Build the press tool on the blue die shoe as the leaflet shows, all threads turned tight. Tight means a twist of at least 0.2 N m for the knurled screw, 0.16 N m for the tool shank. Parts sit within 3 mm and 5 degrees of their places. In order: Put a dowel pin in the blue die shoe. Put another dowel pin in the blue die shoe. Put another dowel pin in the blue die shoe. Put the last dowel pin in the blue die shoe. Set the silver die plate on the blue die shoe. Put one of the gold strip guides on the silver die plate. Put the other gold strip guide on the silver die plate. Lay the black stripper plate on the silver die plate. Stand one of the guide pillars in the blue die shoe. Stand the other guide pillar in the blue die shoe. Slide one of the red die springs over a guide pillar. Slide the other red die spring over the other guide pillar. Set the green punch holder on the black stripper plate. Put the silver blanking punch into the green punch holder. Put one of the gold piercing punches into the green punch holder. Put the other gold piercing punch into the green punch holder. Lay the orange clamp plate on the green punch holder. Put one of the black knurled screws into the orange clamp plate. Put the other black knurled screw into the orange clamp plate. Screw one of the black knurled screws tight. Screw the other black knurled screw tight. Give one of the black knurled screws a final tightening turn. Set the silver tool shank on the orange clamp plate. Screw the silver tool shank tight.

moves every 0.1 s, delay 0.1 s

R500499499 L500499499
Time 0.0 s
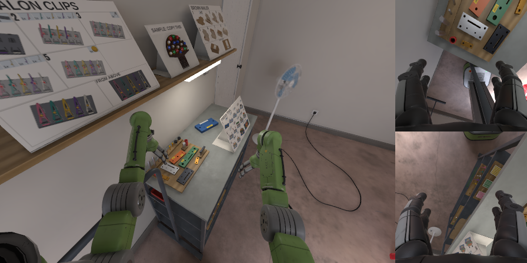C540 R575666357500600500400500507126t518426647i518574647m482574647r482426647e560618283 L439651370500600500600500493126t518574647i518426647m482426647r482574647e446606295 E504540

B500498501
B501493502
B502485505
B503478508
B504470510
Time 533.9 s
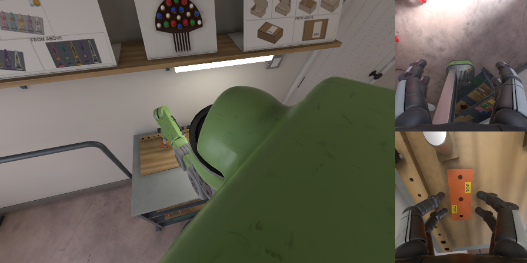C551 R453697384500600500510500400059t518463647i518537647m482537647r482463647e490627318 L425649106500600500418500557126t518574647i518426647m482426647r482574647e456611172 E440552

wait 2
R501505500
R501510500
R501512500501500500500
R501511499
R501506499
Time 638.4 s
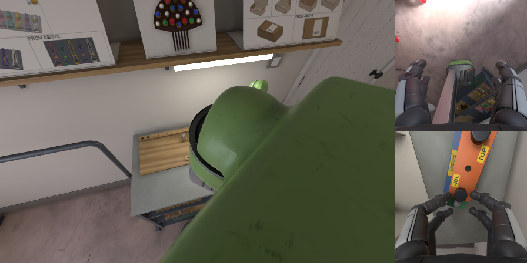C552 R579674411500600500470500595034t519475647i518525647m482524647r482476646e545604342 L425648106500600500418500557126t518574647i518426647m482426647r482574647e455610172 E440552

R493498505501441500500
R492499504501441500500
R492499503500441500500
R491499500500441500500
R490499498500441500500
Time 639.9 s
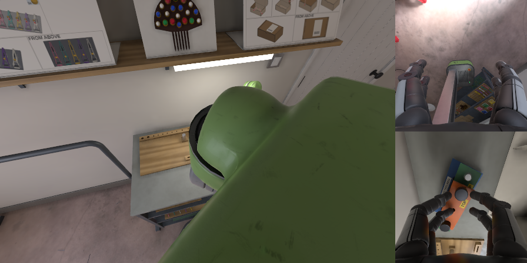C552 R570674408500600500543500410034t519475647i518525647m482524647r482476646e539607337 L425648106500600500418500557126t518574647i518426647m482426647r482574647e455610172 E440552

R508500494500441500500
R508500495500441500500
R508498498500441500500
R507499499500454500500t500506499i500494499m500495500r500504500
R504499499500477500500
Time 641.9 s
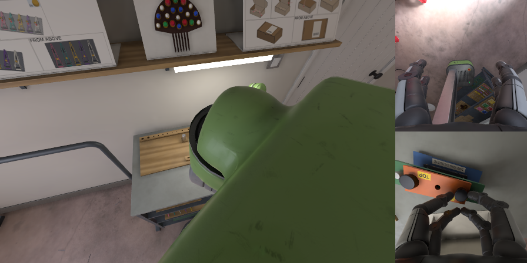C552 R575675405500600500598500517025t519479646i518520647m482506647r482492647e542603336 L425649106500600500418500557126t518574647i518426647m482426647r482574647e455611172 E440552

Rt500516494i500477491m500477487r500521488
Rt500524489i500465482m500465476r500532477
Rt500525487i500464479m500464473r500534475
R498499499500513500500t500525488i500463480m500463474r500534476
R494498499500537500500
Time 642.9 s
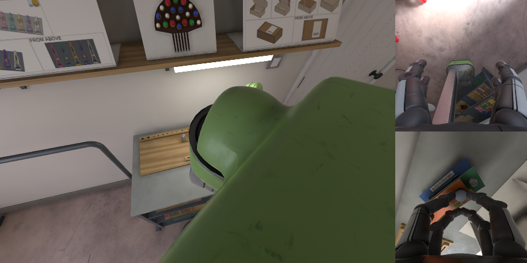C552 R571676407500600500567499426019t518483645i518518646m482504646r482495646e540606336 L425649106500600500418500557126t518574647i518426647m482426647r482574647e455611172 E440552

R496498508501560500500
R498498508500560500500
R500498508500560500500
R502499508500559500500
R504499507500560499500
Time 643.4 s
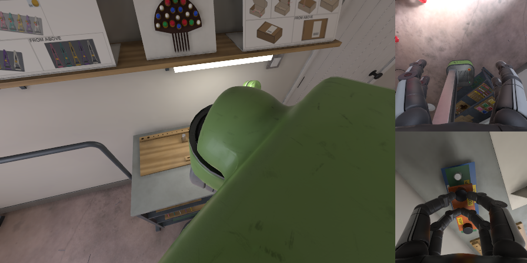C552 R570676411500600499463499407019t518483645i518518646m482504646r482495646e540606340 L425649106500600500418500557126t518574647i518426647m482426647r482574647e455611172 E440552

R505498506500560499500
R507498504501560500500
R506498502501552500500
R505498501500537500500
R503498500500526500500
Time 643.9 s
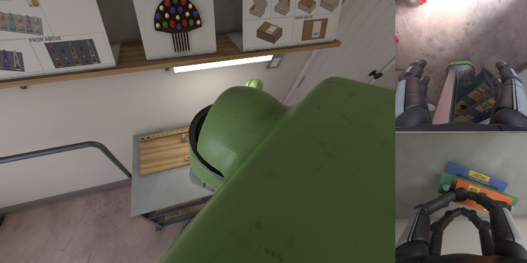C552 R574675414500600500402500482019t518483645i518518646m482504646r482495646e542602344 L425649106500600500418500557126t518574647i518426647m482426647r482574647e455611172 E440552

R503498500500523500500
R502499499500522500500
R502498499500522500500
R503499499500523500500
R503499499500523500500
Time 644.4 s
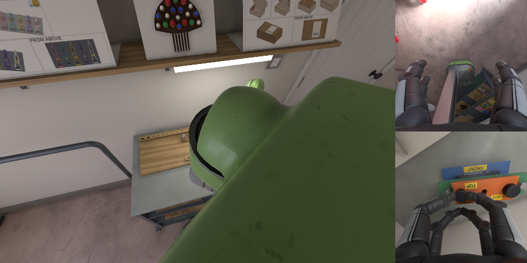C551 R575675414500600499403500524017t518484645i518517646m482504646r482495646e544600345 L425649106500600500418500557126t518574647i518426647m482426647r482574647e455611172 E440552

R503500498500522500500
R503503497500522500500t500516492i500470484m500465476r500532479
R504503498500522500500t501518491i500469483m500464475r500533478
R504503498500523500500i500469482m500463474r500534477
R504503497500523499500
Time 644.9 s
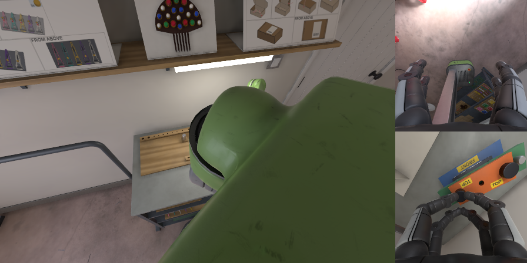C551 R577674414499600500420500560009t517488644i518513645m482504646r482494646e545600346 L425650107500600500418500557126t518574647i518426647m482426647r482574647e456611173 E440552

R504503496500523499500
R504503497500518499500
R503503498500509500500t501520489i500468481r500535476
hold
hold
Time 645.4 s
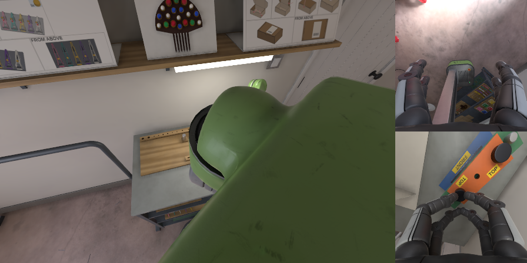C551 R578674413499600500440500580010t517487644i518513645m482504646r482494646e546601345 L425650107500600500418500557126t518574647i518426647m482426647r482574647e456611172 E440552

hold
hold
R501500500500500500500
hold
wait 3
R500499499500500500500
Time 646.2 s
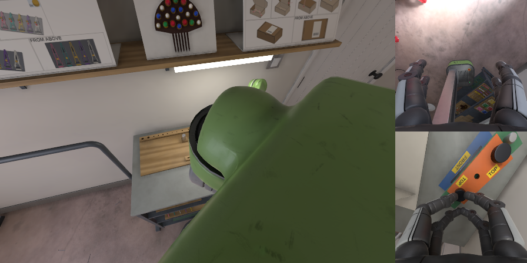C551 R577674413499600499440500580010t517487644i518513645m482504646r482494646e545601344 L425649106500600500418500557126t518574647i518426647m482426647r482574647e455611172 E440552

Rm500464474r500534476
Rm500465474r500533476
hold
Ri500469481m500466474r500532476
Rt501515493i500476487m500477482r500522484
Rt501501499i500494497m500502496r500499496
Rt501491502i500509501m500523501r500480501
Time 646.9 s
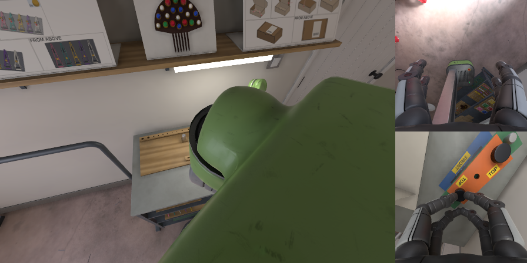C552 R577674413498600499440500580010t517487645i518513645m482503646r482494645e545601344 L425649106500600500418500557126t518574647i518426647m482426647r482574647e455611172 E440552

Rt501488502i500512501m500526502r500477502
Rt501488502i500515503m500521503r500480503
Ri500508501m500510501r500491501
Rt501499500m500502500
R499500499500498500500m500499500r500501500
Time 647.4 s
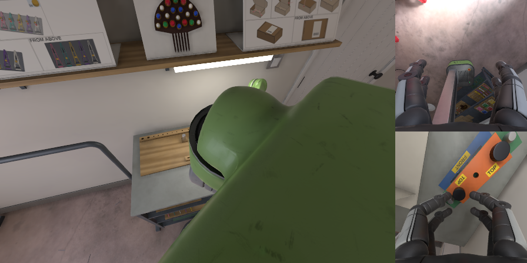C552 R577674413498600499440500580035t518474647i518525647m482527647r482473646e545601344 L425649106500600500418500557126t518574647i518426647m482426647r482574647e455611172 E440552

R499501500501485499500t500502500i500499500
R498503501501468499500
R496502502500459499500m500499500r500501500
R494500502500457500500m500499500r500501500
R494499501500456500500m500499500
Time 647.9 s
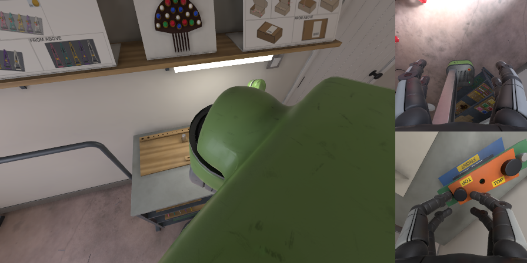C552 R577675414500600500414500551033t519475647i518524646m482526646r482473646e545600345 L425649106500600500418500557126t518574647i518426647m482426647r482574647e455611172 E440552

R494499500500458500500m500499500r500501500
R495499500500473500500m500499500r500502500
R497499499501490500500m500499500
hold
R500499498500500500500
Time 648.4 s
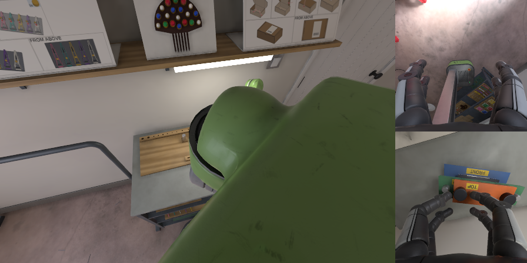C552 R574675414500600500400500496033t519475647i518524646m482525646r482475646e543601345 L425649106500600500418500557126t518574647i518426647m482426647r482574647e455611172 E440552

hold
R500499499
hold
hold
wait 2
R499500499
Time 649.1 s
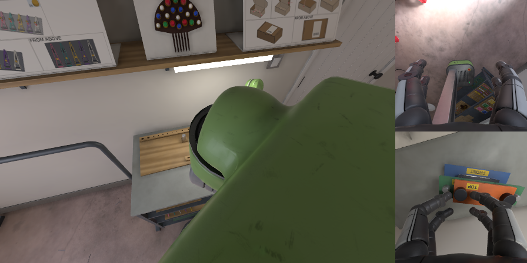C552 R574675414500600500400500496033t519475647i518524646m482525646r482476646e543601345 L425649106500600500418500557126t518574647i518426647m482426647r482574647e455611172 E440552

hold
hold
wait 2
R500499498t500503500i500498500m500498500r500502500
Rt500505500i500496500m500496500r500504500
Rt500505500i500496500m500496500
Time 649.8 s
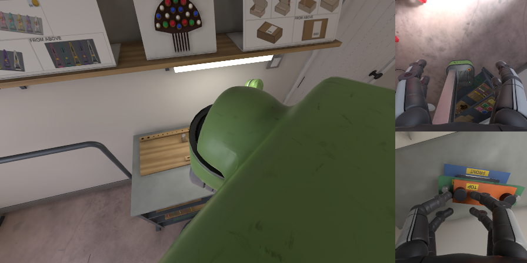C552 R574676414500600500400500496032t519476647i518524646m482525646r482476646e543601345 L425649106500600500418500557126t518574647i518426647m482426647r482574647e455611172 E440552

Rt500505500i500496500m500496500r500504500
Rt499500500i500496500m500496500r500504501
Rt500500499i500496500m500496500
Ri500501500m500496500r500504500
Ri500501500m500496500r500505500
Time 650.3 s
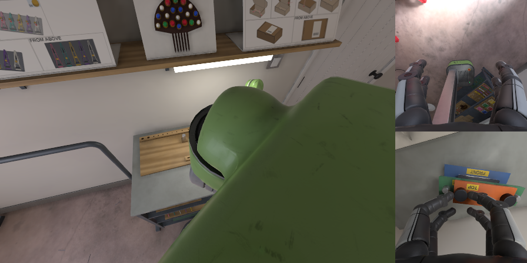C552 R574676414500600500400500496024t518479647i518519647m482519646r482481647e543601345 L425649106500600500418500557126t518574647i518426647m482426647r482574647e455611172 E440552

Rt500500501m500496500r500506500
Rt500499500m500496500
Rm500496500r500505500
Rm500496500r500506500
Rm500495500r500506500
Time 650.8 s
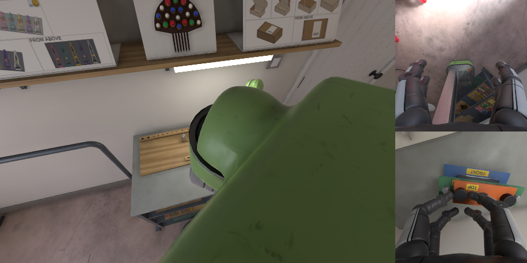C552 R574676414500600500400500496026t519478647i518520647m482513646r482488647e543601345 L425649106500600500418500557126t518574647i518426647m482426647r482574647e455611172 E440552

Rm500495500r500506500
Rm500495500
Rm500495500
Rt500505499i500492498m500493497r500508496
Rt500515494i500478491m500479488r500522487
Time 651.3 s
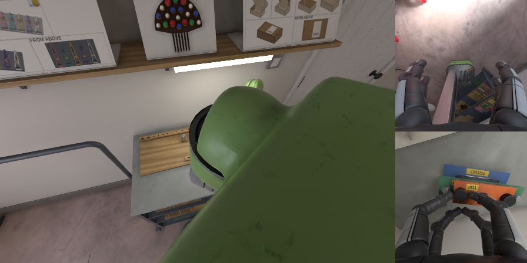C552 R574676414500600500400500496026t519478646i518520647m482508647r482494647e543601345 L425649106500600500418500557126t518574647i518426647m482426647r482574647e455611172 E440552

Rt500504500i500499500m500497499r500502499
Rt500507498i500488496m500487494r500514494
Rt500517493i500475488m500474485r500527484
Rt500525487i500463479m500464474r500537473
R500499500500502500500m500464475
R501499500500508500500t500525488m500464475r500536474
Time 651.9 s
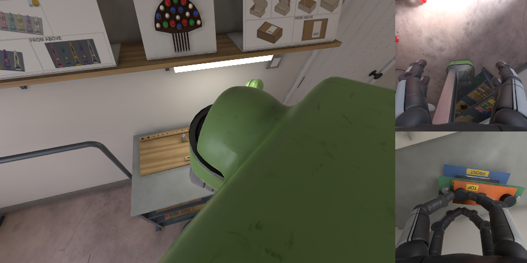C552 R574676414500600500400500496019t519481646i518517646m482506646r482496646e543601345 L425649106500600500418500557126t518574647i518426647m482426647r482574647e455611172 E440552

R502498499501514499500
R501498499501511499500
R500499500500505500500
hold
hold
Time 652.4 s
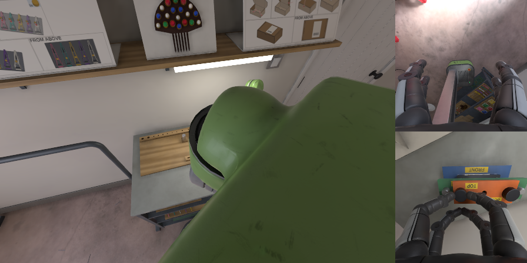C552 R575676414500600500401500511019t518482645i518517646m482505646r482496646e544601345 L425649106500600500418500557126t518574647i518426647m482426647r482574647e455611172 E440552

R500498499
hold
hold
hold
R501499499500507500500
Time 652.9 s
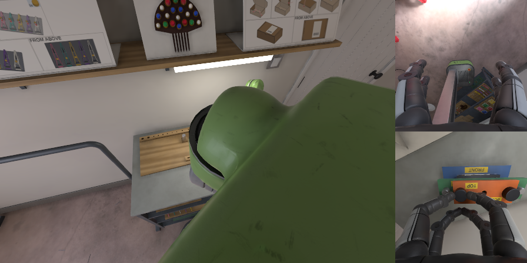C552 R575676414500600500401500511019t518482645i518517646m482505646r482496646e544601345 L425649106500600500418500557126t518574647i518426647m482426647r482574647e455611172 E440552

R501499499500513500500
R501498499500510500500
hold
hold
hold
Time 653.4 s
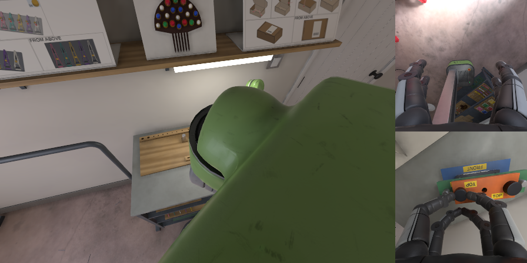C552 R575676414500600500403500522019t518482645i518517646m482505646r482496646e544601345 L425649106500600500418500557126t518574647i518426647m482426647r482574647e455611172 E440552

hold
Rt501513495i500481492m500480490r500520489
Rt500501500i500499500m500499500r500501500
Rt500499500i500501500m500501500r500499500
Rt500499500i500501500m500501500r500499500
Rt500498499i500501499m500501499r500499499
Rt500498499i500502499m500502499r500498499
Rt500491500i500508500m500511500r500489500
Rm500516500r500484500
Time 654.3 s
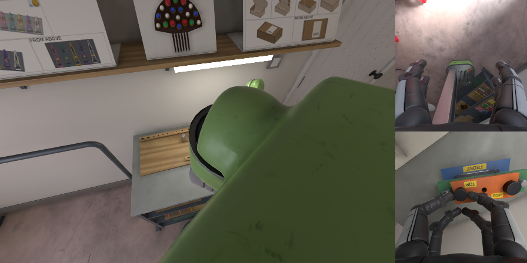C552 R575676414500600500403500523026t518478645i518520645m482509646r482493646e544601345 L425649106500600500418500557126t518574647i518426647m482426647r482574647e455611172 E440552

Rt501495501i500505501r500484500
Rt501500501i500500501
R498496499500490500500t501503501r500495500
R495490499500472500500t500504500
R493487499501459500500t500503500
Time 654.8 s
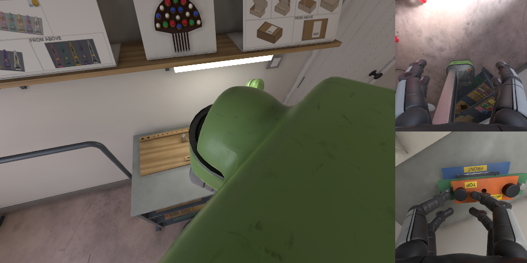C552 R575675414500600499401500512036t519473647i518525647m482524646r482476646e544601345 L425649106500600500418500557126t518574647i518426647m482426647r482574647e455611172 E440552

R491489498500455500500
R485492498500454500500
R477496498500454500500
R469499497500454500500
R463499498500455500500
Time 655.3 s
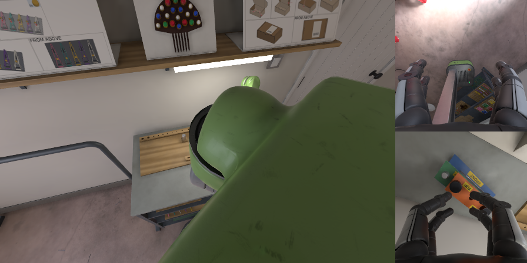C552 R566671414500600500425500434033t518476646i518524647m482524646r482476646e539605342 L425649106500600500418500557126t518574647i518426647m482426647r482574647e455611172 E440552

R460499497500454500500
R461499496500454500500
R468499496500454500500
R478500495499455500500
R488502493499455500500
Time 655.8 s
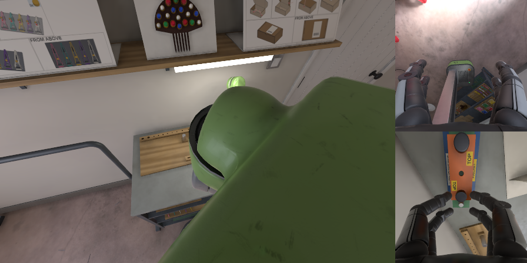C552 R549670413500600501492501400033t518476646i518524647m482524646r482476646e529610338 L425649106500600500418500557126t518574647i518426647m482426647r482574647e456611172 E440552

R497507493500454501500
R502510493500454501500
R504511493500455500500
R504508495500465500500
R502504497500482500500
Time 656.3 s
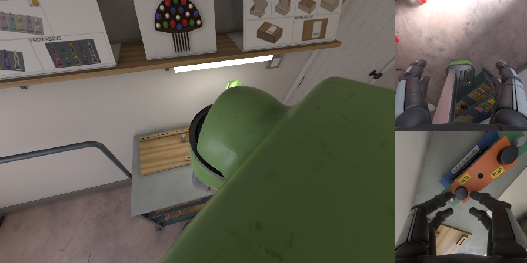C552 R547675409500600500574500432033t518476646i518524647m482524646r482476646e528612335 L425649106500600500418500557126t518574647i518426647m482426647r482574647e455611172 E440552

hold
R500499499
hold
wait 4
R501500500t500502500i500497500m500498500r500502500
Rt500504500i500495500m500496500r500505500
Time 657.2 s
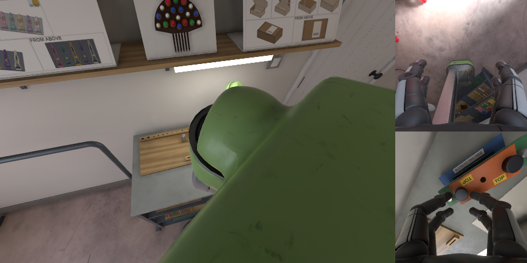C552 R547676409500600500579500439033t518476646i518524647m482524646r482476646e528612334 L425649106500600500418500557126t518574647i518426647m482426647r482574647e455611172 E440552

R501499499t500504500i500495500
Rt500504500i500494499m500496500r500505500
Rt500504500i500494499m500496500r500505500
Rt500504500i500499499m500496500
Rt500499500m500496500r500505500
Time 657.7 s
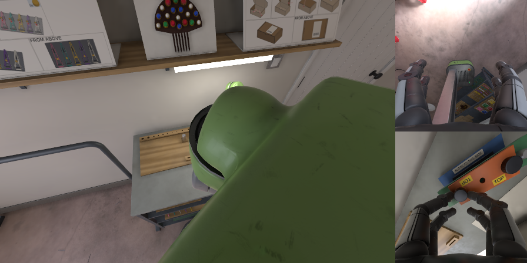C552 R548676409500600500579500439023t518480647i518519647m482520646r482482646e528612335 L425649106500600500418500557126t518574647i518426647m482426647r482574647e455611172 E440552

Rt500499500m500496500r500505500
Rm500496500
Ri500501500m500496500r500505500
Rm500496500r500505500
Rm500496500r500505500
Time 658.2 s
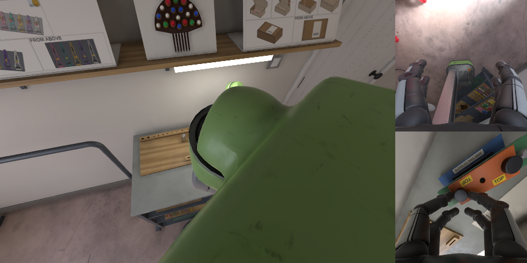C552 R548676409500600500579500439025t518480647i518520646m482513646r482489647e528612335 L425649106500600500418500557126t518574647i518426647m482426647r482574647e455611172 E440552

Rm500496500r500505500
Rm500496500r500505500
Rm500496500
Rm500496500
Rm500495500
Rt500506498i500492498m500492497r500509496
Rt500517493i500478491m500479488r500523487
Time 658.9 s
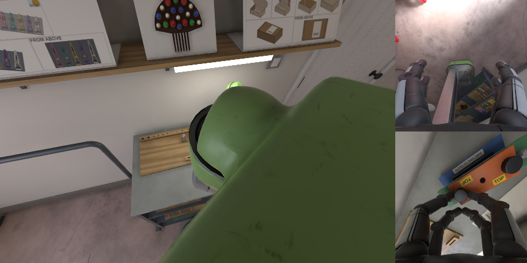C552 R548676409500600500579500439025t518480647i518521646m482507647r482494647e528612335 L425649106500600500418500557126t518574647i518426647m482426647r482574647e455611172 E440552

Rt500501500i500500501m500497499r500502499
Rt500509497i500488496m500485493r500515493
Rt500519492i500474488m500472484r500528483
R500499499500504500500t500526487i500464480m500463474r500537473
R497499502500524500500
R496499505501545500500t500526487
R496499506501555500500i500465481
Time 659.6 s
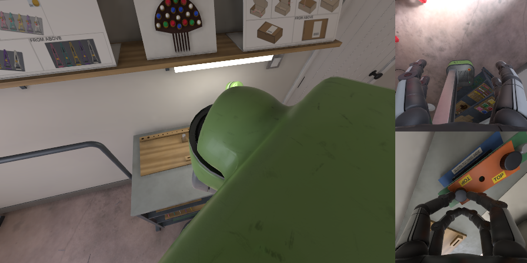C552 R547676409500600500570500428019t518483646i518518646m482505646r482496646e528612335 L425649106500600500418500557126t518574647i518426647m482426647r482574647e455611172 E440552

R497498507500557500500
R499498508500557500500
R501499508500558500500
R503498507500558500500
R504498506500555500500
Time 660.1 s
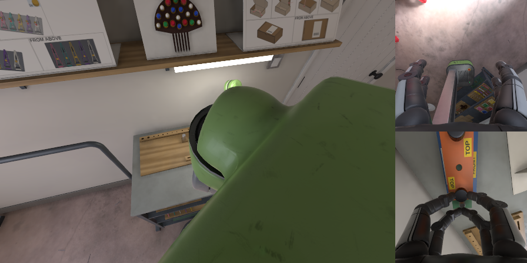C552 R546676414500600500473500404019t518483646i518518646m482505646r482496646e528611339 L425649106500600500418500557126t518574647i518426647m482426647r482574647e455611172 E440552

R504498504501542499500
R503498502501529499500
R503498501500523500500
R503498501500521500500
R503498501500521500500
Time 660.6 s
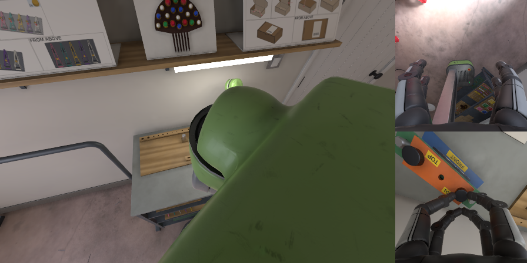C552 R548676416500600500416500445019t518483646i518518646m482505646r482496646e529610342 L425649106500600500418500557126t518574647i518426647m482426647r482574647e455611172 E440552

R503498500500521500500
R503498500500521500500
R503498500500521500500
R503498500500521500500
R503498499500521499500
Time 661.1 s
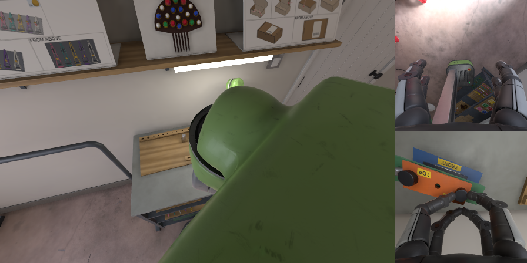C552 R550676417500600500402500480018t518483646i518518646m482505646r482496646e530609343 L425649106500600500418500557126t518574647i518426647m482426647r482574647e455611172 E440552

R503498499500522499500
R503498499500522500500
R503498498501521500500
R503498498501521500500
R503498498500521500500
